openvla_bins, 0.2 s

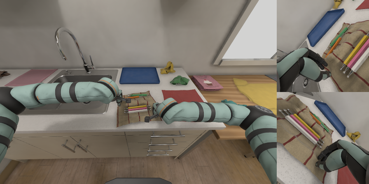R 93 128 509, 0 73 68, -4 -68 73, 5, tips 13 32 104, 18 49 105, 4 50 105. L -102 59 509, 0 73 68, 1 68 -73, 14, tips 13 -26 105, 18 -52 105, 4 -53 105. Base. Head 0 35. Camera 1363, 0 -73 -68

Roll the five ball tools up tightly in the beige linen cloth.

128 128 128 128 128 128 20 128 128 128 128 128 128 128 128 128 124 117 141 127 119 120 44 128 128 128 128 128 128 128 128 128 128 128 128 128 128
